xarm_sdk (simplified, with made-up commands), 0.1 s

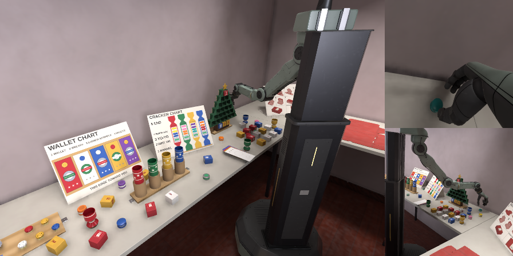R 780 273 87, -1 0 -100, 97 26 -1, 50, tips 20 21 149, 31 91 150, 8 90 150, -14 48 79. Base. Camera -1038 575 727, 91 3 -42, 2 -100 -2
arm.set_servo_cartesian([779.9, 272.7, 87.2, -179.3, -0.1, 105.1])
arm.set_gripper_position(371)
arm.move_thumb(19.9, 21.3, 148.7)
arm.move_index(31.2, 90.7, 150.3)
arm.move_middle(8.4, 90.5, 149.6)
arm.move_ring(-13.6, 48.2, 79.3)
base.move(0.0, 0.0, 0.0)

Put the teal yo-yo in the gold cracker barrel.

arm.set_servo_cartesian([780.8, 272.1, 63.7, -179.7, 0.1, 104.6])
arm.set_gripper_position(373)
arm.move_index(31.2, 91.3, 150.3)
arm.move_middle(8.4, 90.9, 149.7)
arm.move_ring(-13.6, 48.3, 78.9)
